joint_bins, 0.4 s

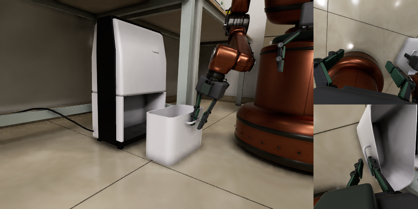R joints 2 9 -19 80 -14 -69 29, 360 -335 146, -1 -29 -96, -3 -95 30, 21. L joints 5 -5 -48 108 -14 -102 45, 353 -9 351, 0 0 -100, 0 -100 0, 138. Torso joints 121. Camera 1029 -55 335, -80 -58 -17, -59 81 3

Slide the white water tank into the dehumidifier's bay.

128 128 128 128 128 128 128 1 128 128 128 128 128 128 128 255 128
